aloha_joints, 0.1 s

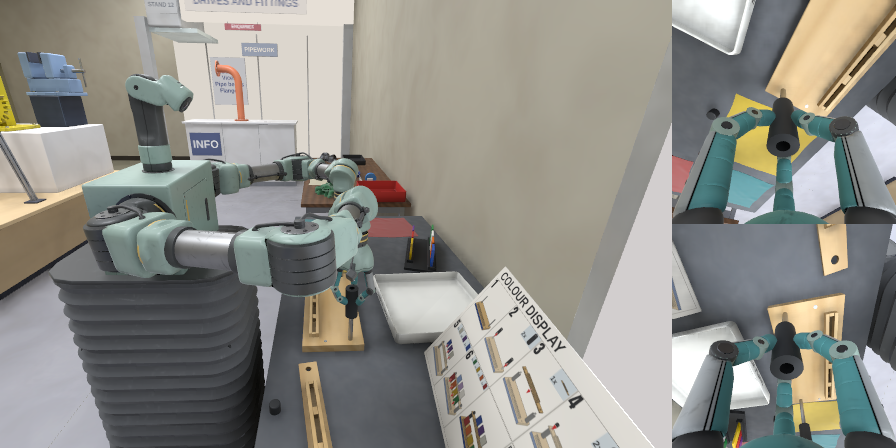R joints 96 28 -94 102 -118 106 81, 486 -100 153, 0 0 -100, -77 64 0, 23, tips 0 -18 145, 18 11 146, -17 11 145. L joints 88 44 -82 107 -130 119 -97, 480 220 152, 0 0 -100, -50 -87 0, 23, tips 0 18 146, 16 -10 145, -19 -11 146. Torso joints 342. Base. Camera 406 -779 617, 5 93 -37, 100 -5 1
[1.531, 0.775, -1.430, 1.873, -2.273, 2.077, -1.700, 0.16, 0.000, 0.018, 0.146, 0.016, -0.010, 0.145, -0.019, -0.011, 0.146, 1.682, 0.486, -1.646, 1.786, -2.067, 1.843, 1.408, 0.17, 0.000, -0.018, 0.145, 0.018, 0.011, 0.146, -0.017, 0.011, 0.145, 0.342, 0.000, 0.000, 0.000]

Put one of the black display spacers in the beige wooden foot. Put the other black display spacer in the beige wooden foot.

[1.515, 0.777, -1.432, 1.874, -2.280, 2.063, -1.694, 0.06, -0.001, -0.006, 0.132, -0.013, 0.005, 0.126, 0.013, 0.009, 0.122, 1.666, 0.487, -1.650, 1.791, -2.078, 1.831, 1.419, 0.06, 0.000, 0.006, 0.133, -0.013, -0.007, 0.123, 0.014, -0.003, 0.125, 0.342, 0.000, 0.000, 0.000]
